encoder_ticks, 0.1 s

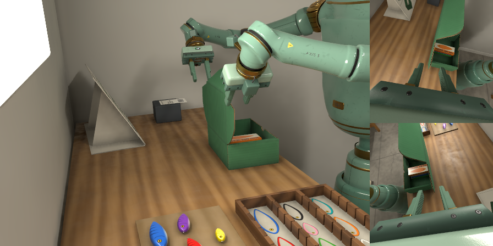R joints 72 45 -53 82 133 -97 -27, 558 -203 226, 6 66 -75, 100 -7 2, 40. L joints 75 38 -52 72 135 -104 -30, 578 181 228, 0 -67 -74, -100 2 -2, 40. Torso joints 339. Base. Camera 939 1110 466, -22 -93 -28, -97 25 -7
2871,2566,1440,2978,3565,945,1738,40,2897,2477,1452,2864,3586,869,1702,40,339,0,0,2048

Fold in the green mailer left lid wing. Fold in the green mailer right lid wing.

2863,2559,1439,2980,3551,959,1737,40,2888,2470,1451,2868,3572,882,1700,40,339,0,0,2048
